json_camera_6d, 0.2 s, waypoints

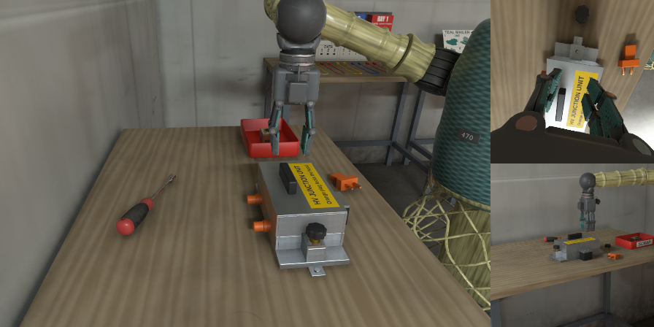R 90 -42 698, -2 90 43, 100 2 -1, 48. Base. Camera 409, 2 -90 -44
{"arm": {"position": [0.090, -0.042, 0.698], "rotation": [0.016, -0.429, 0.903, 1.000, 0.022, -0.007], "gripper": 0.048}, "base": [0.000, 0.000, 0.000]}

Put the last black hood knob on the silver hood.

{"arm": {"position": [0.083, -0.061, 0.750], "rotation": [-0.037, -0.438, 0.898, 0.999, -0.005, 0.039], "gripper": 0.048}, "base": [0.000, 0.000, 0.000]}
